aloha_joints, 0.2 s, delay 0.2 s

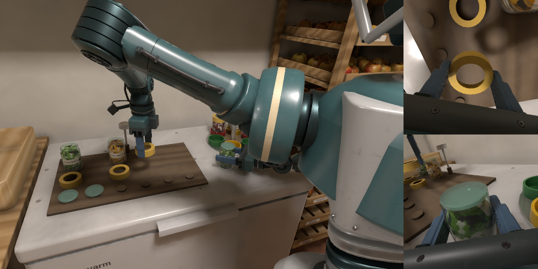R joints 59 -16 -108 65 -99 -14 -14, 336 361 48, 7 99 -11, 100 -7 0, 57. L joints 42 128 -74 112 110 -58 84, 180 581 105, 0 0 -100, 98 20 0, 60. Torso joints 406. Base. Camera -413 219 506, 85 25 -45, 31 -95 5
[0.733, 2.228, -1.292, 1.946, 1.914, -1.020, 1.460, 0.55, 1.037, -0.278, -1.883, 1.127, -1.725, -0.238, -0.253, 0.52, 0.406, 0.000, 0.000, 0.000]

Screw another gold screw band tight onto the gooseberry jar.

[0.637, 2.137, -1.057, 2.154, 1.802, -1.056, 1.979, 0.46, 1.037, -0.278, -1.887, 1.125, -1.728, -0.242, -0.247, 0.43, 0.407, 0.000, 0.000, 0.000]
